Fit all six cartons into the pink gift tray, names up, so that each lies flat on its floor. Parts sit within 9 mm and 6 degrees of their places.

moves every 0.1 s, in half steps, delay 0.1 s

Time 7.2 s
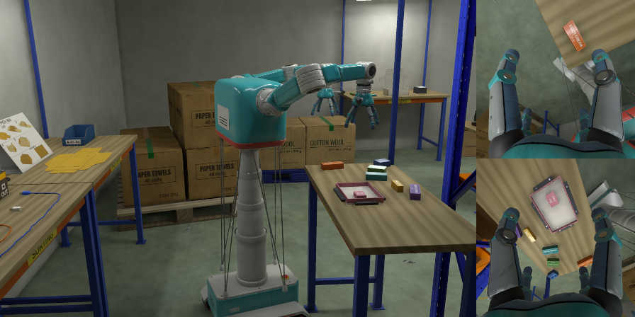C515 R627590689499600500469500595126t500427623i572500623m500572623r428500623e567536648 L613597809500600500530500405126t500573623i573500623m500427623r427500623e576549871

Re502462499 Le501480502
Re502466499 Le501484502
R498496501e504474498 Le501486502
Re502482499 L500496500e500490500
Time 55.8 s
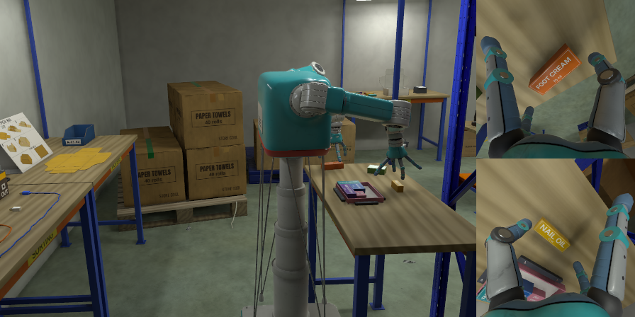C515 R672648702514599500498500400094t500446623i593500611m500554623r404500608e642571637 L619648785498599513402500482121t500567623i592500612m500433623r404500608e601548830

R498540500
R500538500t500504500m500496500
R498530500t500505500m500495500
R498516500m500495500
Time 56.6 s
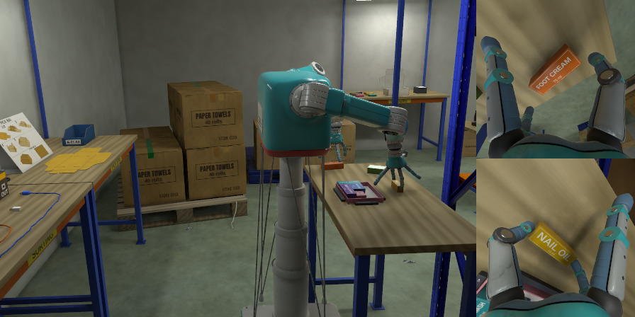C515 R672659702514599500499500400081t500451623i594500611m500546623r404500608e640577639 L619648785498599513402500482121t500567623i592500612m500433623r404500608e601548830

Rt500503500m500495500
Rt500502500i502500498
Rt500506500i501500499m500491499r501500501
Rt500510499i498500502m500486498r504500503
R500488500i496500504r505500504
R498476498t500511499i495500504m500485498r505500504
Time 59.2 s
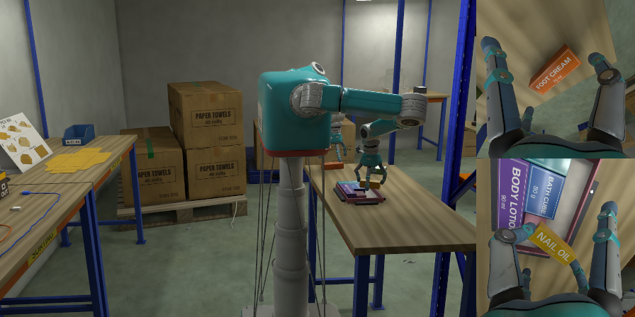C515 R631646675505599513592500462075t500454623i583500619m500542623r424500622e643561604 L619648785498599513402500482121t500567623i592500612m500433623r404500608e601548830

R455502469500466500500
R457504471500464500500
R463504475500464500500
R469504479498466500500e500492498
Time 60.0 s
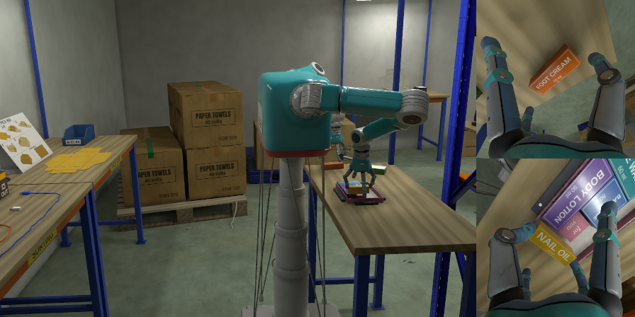C515 R619648666500599514600500502075t500454623i583500619m500542623r424500622e642559600 L619648785498599513402500482121t500567623i592500612m500433623r404500608e600548831

hold
hold
hold
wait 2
R498500500500498498500 L500514500
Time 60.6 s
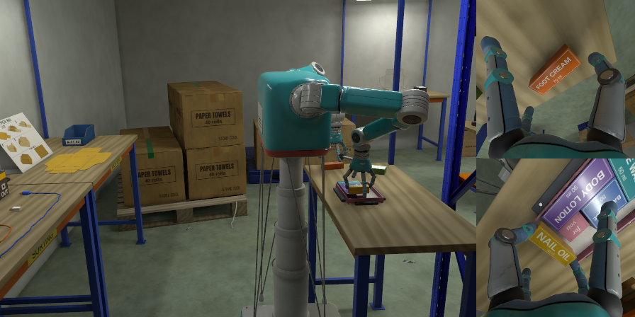C515 R619648666500599514600500502075t500454623i583500619m500542623r424500622e642559600 L619648785498599513402500482121t500567623i592500612m500433623r404500608e601548830

R498504498500498496500 L500532500
R498510500500498496500 L500540500
R498514500 L500536500502500500500t500495500m500504500
R498512500 L498526502
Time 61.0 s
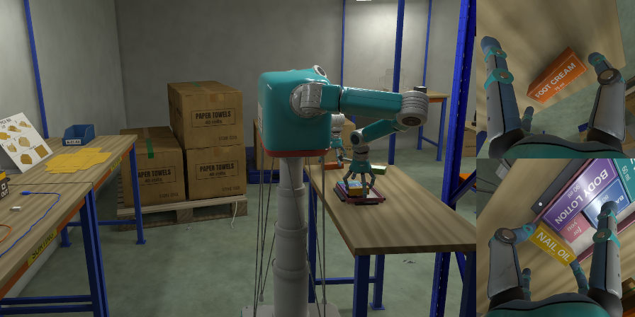C515 R619651666502599514600498503075t500454623i583500619m500542623r424500622e642561600 L620656785498599514402500482118t500566623i592500612m500434623r404500608e604554829

R498510502 L498516502500500500500t500496500m500504500
R498514502 Lt500497500m500504500
R498516500 Lm500504500
R496516500 L498498498t500498500m500504500
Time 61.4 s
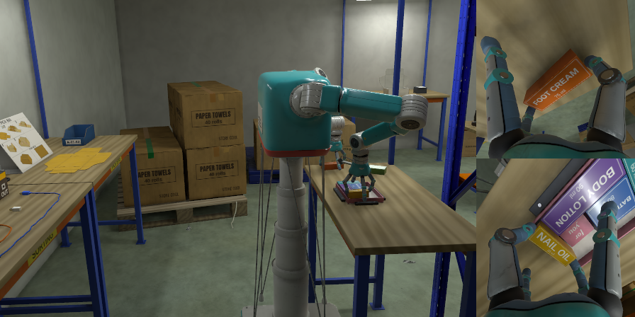C515 R619654666502599514600498503075t500454623i583500619m500542623r424500622e642564601 L619658785498599514402500482108t500561623i592500612m500439623r404500608e604556829

R494512500 Lt500497500m500501500
R494510500 Lt500498501m500504501r500500501
R496508500t500508499m500489498 Lt500494501i502500498m500510501r503500503
R498504500t500503500m500496500 Lt500491501i499500501m500516501r505500504
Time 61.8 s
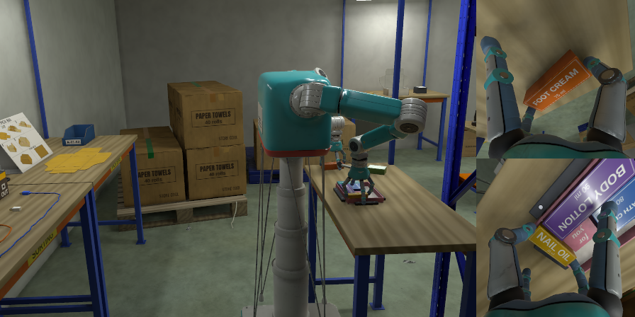C515 R618657666502599514600498503075t500454623i583500619m500542623r424500622e641567601 L619658785498599514402500482106t500560624i592500612m500441624r404500609e604556829

Rt500499500i501500500m500501500 L500496500i496500503r507500506
Rt500498500m500502500 L500488500t500489500i496500503m500516500r507500505
Rt500497500m500503500 L500478500i496500503r505500503
R498486500t500496500m500503500 L500460494500494500500i496500503r503500502
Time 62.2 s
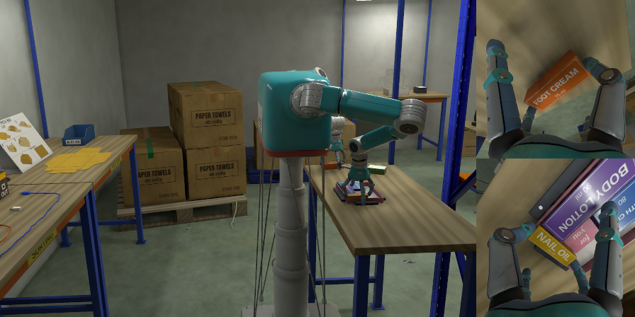C515 R618657666502599514600498503081t500451623i584500618m500545623r424500622e641567601 L619657785497599514402500482103t500559623i588500616m500443623r413500616e604554829

R498472500t500493500i506500496m500507500r490500495 L500448486500486500500r506500503e498468500
R500452496t500497500i509500493r486500492 L505452468500476500500
R502434486498500500500r486500492e502442488 L512462446500466500500r506500503
R509428466496500502500t500501500i506500495r489500492e495426474 L516478424500462500500r506500503
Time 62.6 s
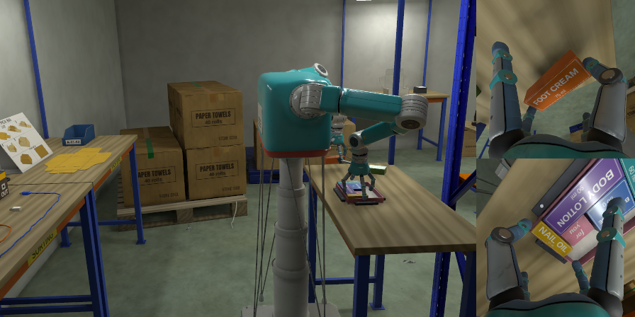C515 R619648665502599513600497503091t500447623i590500614m500551623r412500615e642559599 L621647778495599513406500466102t500559623i585500618m500443623r419500619e606550827

R514432446494500502500t500501500i507500494r493500494 L519492411500462500500
R518452427494502502500i505500495r495500496 L519496405500462498500
R523474413494502502500 L519496403500462498500
R525488405492500502500i503500497e454456425 L519498405500462500500
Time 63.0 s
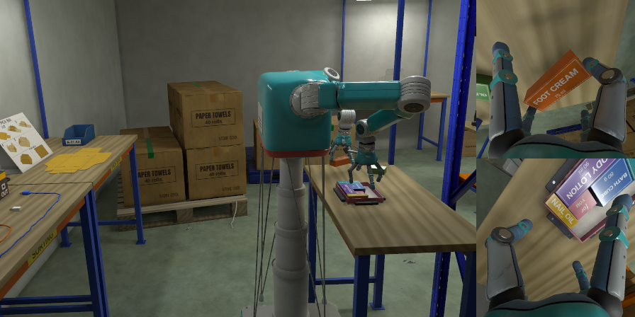C515 R623638650501600509600499503091t500448623i592500612m500552623r404500609e636545585 L625646758492599511420500441102t500559623i584500618m500443623r424500621e621557815

R525494405492500500500e450462428 L519498405498462500500
R525496405494500500500i506500495e446466436 L519498405498460498500
R523498407494500502500e446476444 L519498405500462498500
R521498421492502502500i503500497e455482455 L519496405500462500500
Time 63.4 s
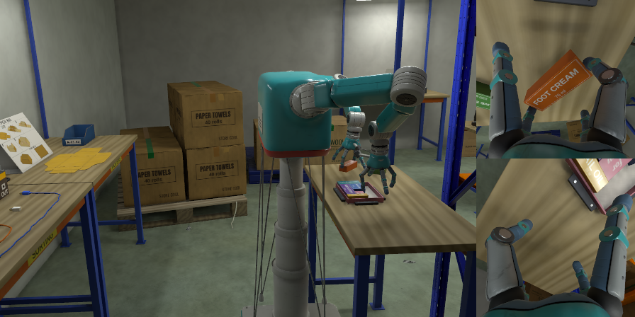C515 R629637630500600504600499503091t500448623i595500610m500552623r404500609e624538571 L629647738489599509440500420103t500559623i584500618m500443623r424500622e631564799

R516498436492502502500e467488469 L519496405498462500500
R511498458i501500499e480490485 L521498405498462498500
R505498480496500500500i502500498e492496494 L521500407500462498500
Ri502500498 L519500407500462500500
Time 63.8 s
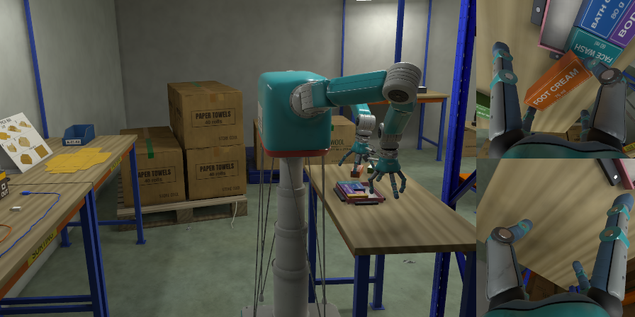C515 R632637620500600500600500502091t500448623i594500611m500552623r404500609e619536567 L634647717487599505466500406103t500559623i584500618m500443623r424500622e637569782

Ri503500497 L519502409500462500500
L515504420498462498500
L512504436498464498500
L507500460500472498500
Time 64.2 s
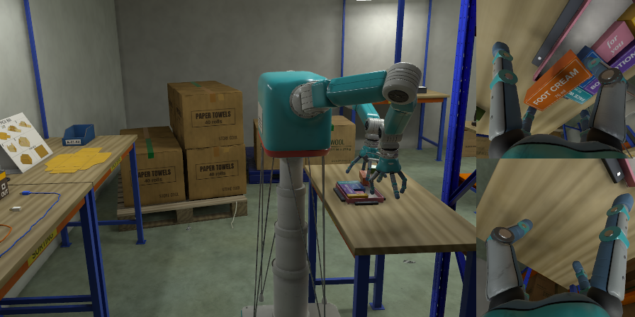C515 R632637620500600500600500502091t500448623i594500611m500552623r404500609e619536567 L638648699486599501493500400103t500559623i584500618m500443623r424500622e638574768

L503498480500482500500
hold
hold
L498498502500500498500
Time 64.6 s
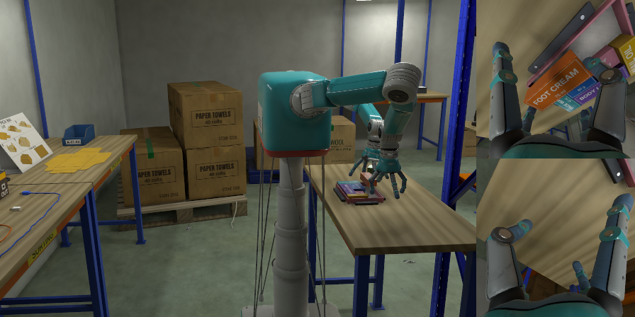C515 R632637620500600500600500502091t500448623i594500611m500552623r404500609e619536567 L638648696486599500501500400103t500559623i584500618m500443623r424500622e638574766

hold
L498498500500500500500
hold
hold
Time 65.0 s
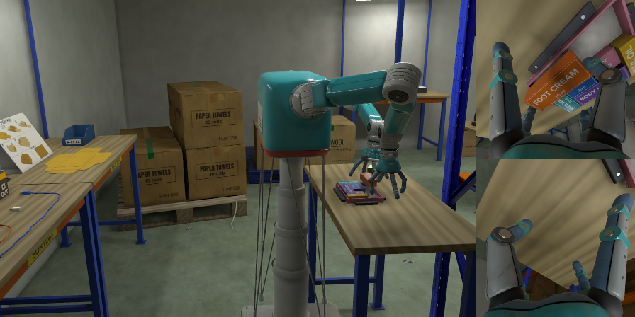C515 R632637620500600500600500502091t500448623i594500611m500552623r404500609e619536567 L638648696486599500502500400103t500559623i584500618m500443623r424500622e638575766

L496500502
L494502504
L494508502
L496512500
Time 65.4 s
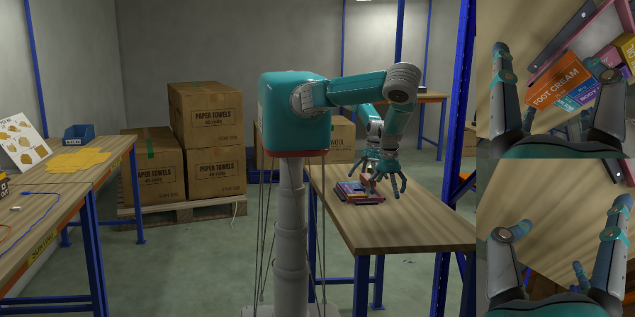C515 R632637620500600500600500502091t500448623i594500611m500552623r404500609e619536567 L637650697486599500502500400103t500559623i584500618m500443623r424500622e638575766

L496512500
L494510500
L496512500
L498516502
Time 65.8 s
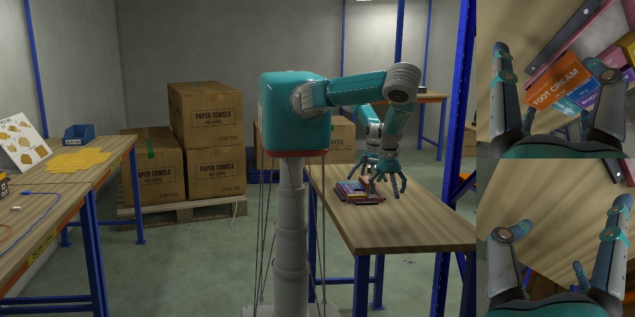C515 R632637620500600500600500502091t500448623i594500611m500552623r404500609e619536567 L637653697486599500502500400103t500559623i584500618m500443623r424500622e638577766

L498518504
L498516504
L498512504
L498508502t500492501m500511501
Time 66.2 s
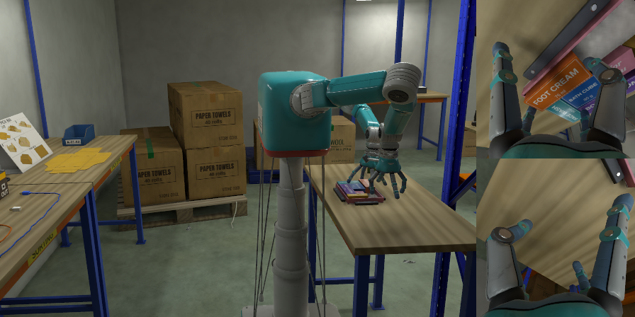C515 R632637620500600500600500502091t500448623i594500611m500552623r404500609e619536567 L637657698486599500502500400102t500559623i584500618m500443623r424500622e637579766

Lt500497500m500503500
L500500500t500501500m500499500
Lt500502500m500498500
Lt500503500m500497500
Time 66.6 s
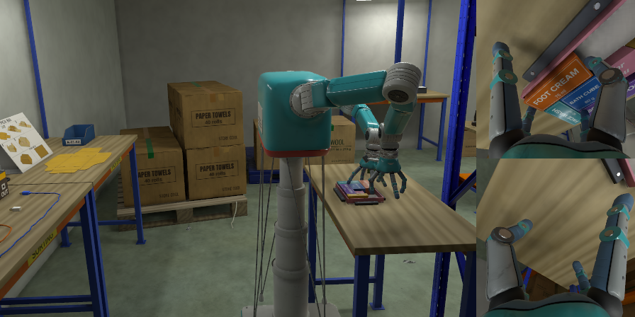C515 R632637620500600500600500502091t500448623i594500611m500552623r404500609e619536567 L637658698486599500502500400107t500562623i584500618m500442623r424500622e637580766

L498490502t500503501m500496501
L498478502t500499501i512500491m500504500r480500487
L502460504500502500500t500491500m500499500
L506450510500506500500
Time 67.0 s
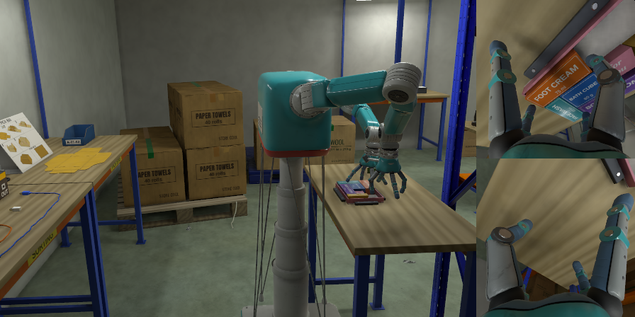C515 R632637620500600500600500502091t500448623i594500611m500552623r404500609e619536567 L637653698486599500501500400106t500561624i591500613m500441623r410500613e638577767

L513456530500512500500
L524466551500516500500t500497500
L534480571500518502500t500498500
L539492585500518502500t500496500m500499500
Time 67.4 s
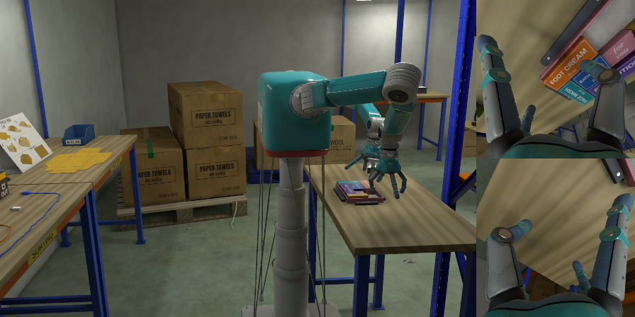C515 R632637620500600500600500502091t500448623i594500611m500552623r404500609e619536567 L642646708486599501490500400102t500554623i594500610m500439623r404500609e638571776

L541498589500518500500t500494500
L545498591500518500500t500493500
L545496591500518500500t500494500
L543496589500518500500t500496500
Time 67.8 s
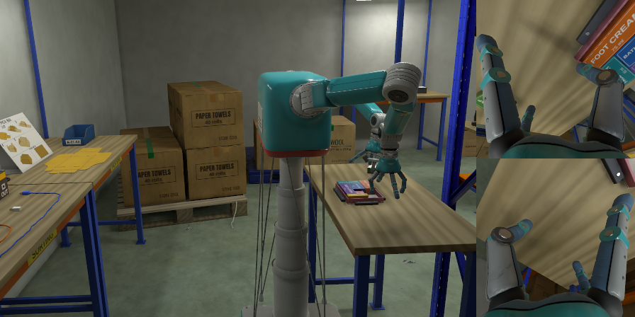C515 R632637620500600500600500502091t500448623i594500611m500552623r404500609e619536567 L652646728486599503477500403095t500546623i594500610m500438623r404500609e635568790

L543498591500518500500t500497500
L543500591502518500500t500498500
L543500589502518500500t500497500
L543502587500518500500t500497500
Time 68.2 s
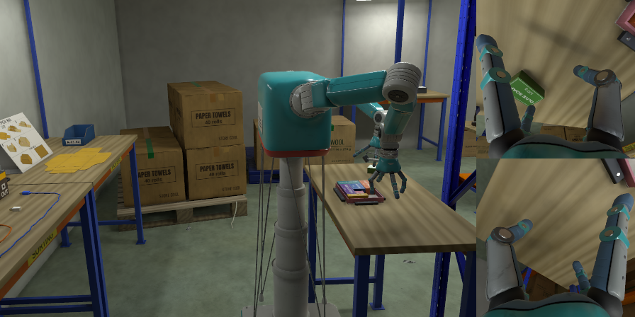C515 R632637620500600500600500502091t500448623i594500611m500552623r404500609e619536567 L662647748487599505464500407092t500543623i594500610m500438623r404500609e631565800

L538504575500518500500
L530502561500518500500t500504500m500506500
L517500539500514498500t500501500i501500499m500513501r502500501
L507498518500508498500t500498500i502500498m500506500r500500499
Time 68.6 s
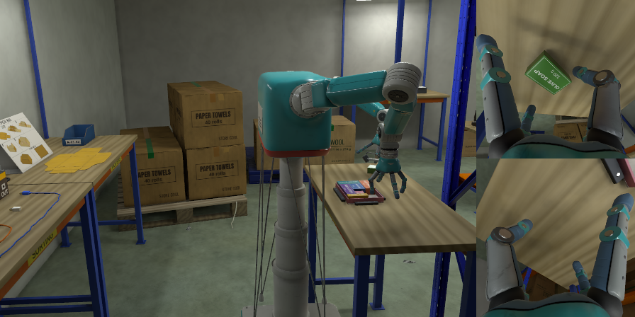C515 R632637620500600500600500502091t500448623i594500611m500552623r404500609e619536567 L669648761488599506453500412087t500543623i594500610m500443624r405500609e628565804

Lm500510499r499500499
L500498502m500510499
Lm500511500
L498498500500502500500t500497500i502500498m500503500
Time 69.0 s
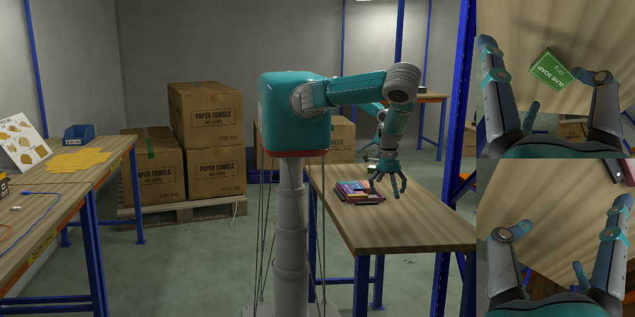C515 R632637620500600500600500502091t500448623i594500611m500552623r404500609e619536567 L669648762488599506452500413072t500540623i594500610m500455623r403500608e628565805

Lt500493499i500500499m500507500r503500503
Lt500499500i502500498m500501500r500500501
Lt500498499i502500498m500508499r501500501
Lt500504500m500501500r499500499
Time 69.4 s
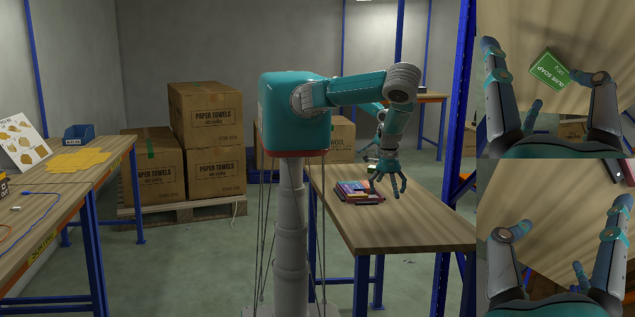C515 R632637620500600500600500502091t500448623i594500611m500552623r404500609e619536567 L669648762488599507451500413064t500537623i593500612m500460623r405500609e628565805

L498500500i503500497
L498514500m500499500
L498530500
L498538500
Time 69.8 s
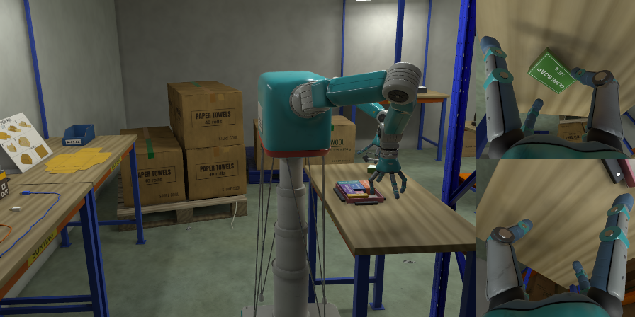C515 R632637620500600500600500502091t500448623i594500611m500552623r404500609e619536567 L669652762488599507451500413066t500540623i592500612m500460623r405500610e628567804

L500536500t500496500i504500496m500504500
L500526500m500505500r499500499
L498516500t500496500
L498506500t500496500m500505500
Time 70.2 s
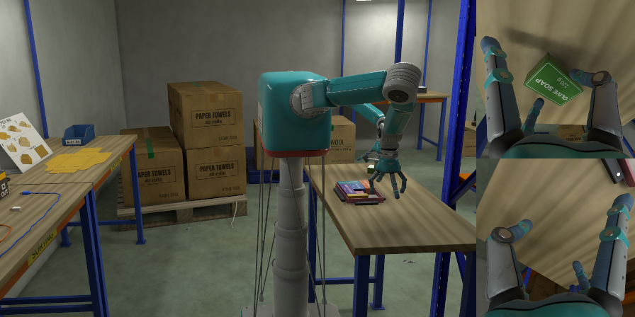C515 R632637620500600500600500502091t500448623i594500611m500552623r404500609e619536567 L669658762488599506451500413058t500536623i592500612m500464623r405500610e628571802

Lt500496500m500505500
Lt500496500m500505500
Lt500501500m500505500
Lt500499500m500503499
L498496500t500494499i503500498m500508498r500500499
L498488500t500490497i499500500m500512496r503500502
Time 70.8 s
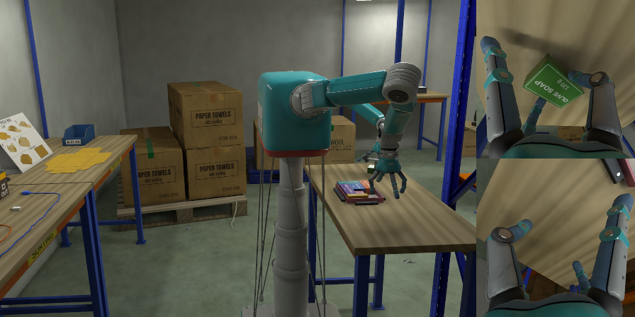C515 R632637620500600500600500502091t500448623i594500611m500552623r404500609e619536567 L669658762488599506451500413051t500534623i592500612m500469623r406500610e628571802

L498476498500502500500t500490497i496500503m500512496r505500504
L498458494500506500500t500490497i495500504m500514496r505500504
L494446486500510500500i495500504r503500502e506462504
L485448466500516500500i494500504r502500501e512466492
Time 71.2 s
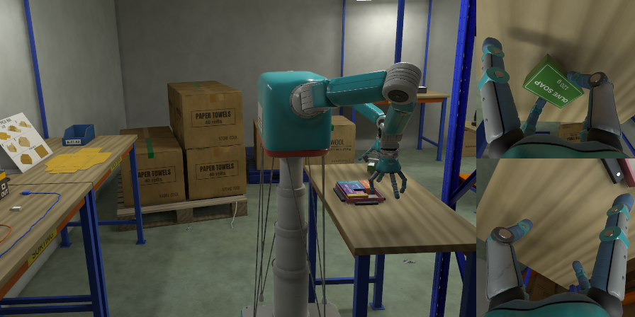C515 R632637620500600500600500502091t500448623i594500611m500552623r404500609e619536567 L669653761488599507448500414049t500532623i589500614m500469623r413500616e629566803

L478460445500524500500r502500501
L472476423500528500500i496500503r504500502
L467490409500528500500i495500503r505500503
L463496401500528500500i497500502r505500503
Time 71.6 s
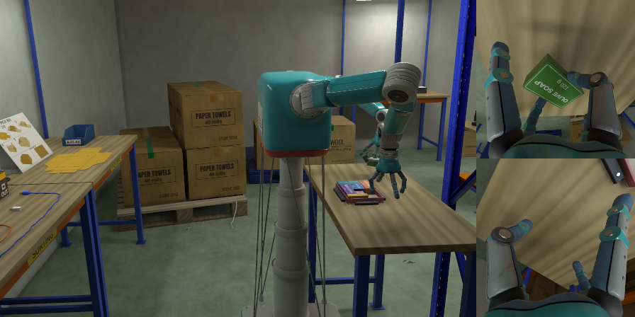C515 R632637620500600500600500502091t500448623i594500611m500552623r404500609e619536567 L664646748490599509434500425049t500532623i584500618m500469623r417500618e633564797

L463498403500528500500i499500500r504500502
L463496401500528500500i499500500
L463496403500528500500
L463498403500528500500i497500501r502500501
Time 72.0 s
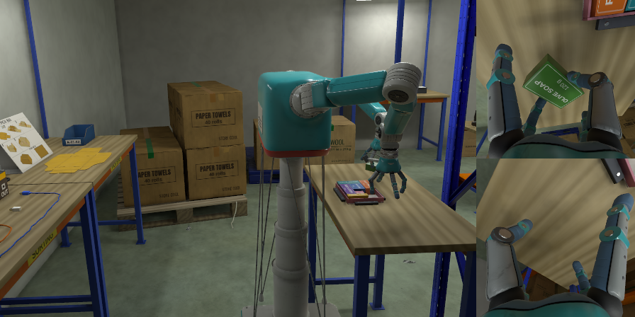C515 R632637620500600500600500502091t500448623i594500611m500552623r404500609e619536567 L657646727492599511419500441049t500532623i581500620m500469623r421500621e638566782

L463498403500528500500i496500502r503500501
L463496403500528500500
L463496403500528500500i497500501
L463498403500528500500
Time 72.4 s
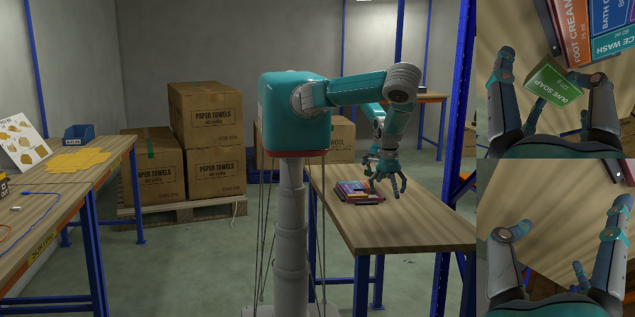C515 R632637620500600500600500502091t500448623i594500611m500552623r404500609e619536567 L649646706494599513409500459049t500532623i577500621m500469623r424500622e640568764

L463498403500528500500
L465500405500526500500
L465502407498528500500
L467504417498528500500
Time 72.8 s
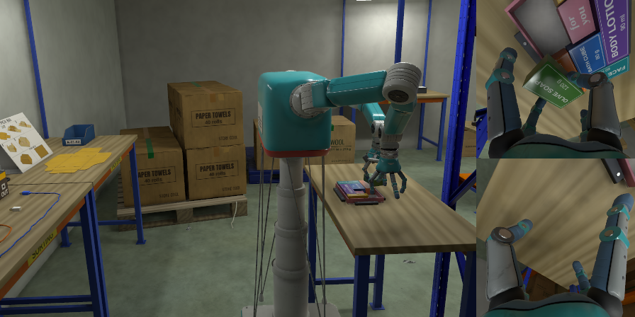C515 R632637620500600500600500502091t500448623i594500611m500552623r404500609e619536567 L641647685497599514402500479049t500532623i575500622m500469623r425500622e637570744

L474502433500526500500
L483500459500520498500
L491498480498514498500
L496498494
